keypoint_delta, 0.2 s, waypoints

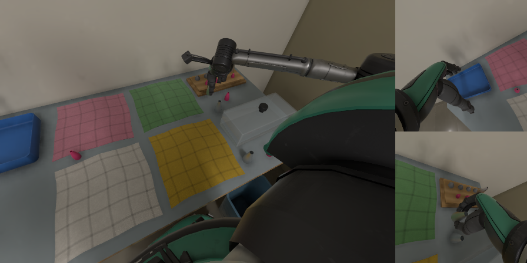R 81 409 515, 1 100 0, 10 0 100, 21, tips 15 29 124, 24 66 125, 7 64 125, -10 42 57, -22 41 52. L -486 206 190, 0 100 0, 58 0 -82, 96, tips 15 12 123, 21 -106 124, 4 -106 125, -13 -107 122, -28 -104 102. Base. Head -36 49. Camera 482, 5 80 59, 100 -6 0

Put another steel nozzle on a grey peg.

R510488525503500515498500486t500507498i499496499m499497499r500501499l500500500 L500500500 B500500500
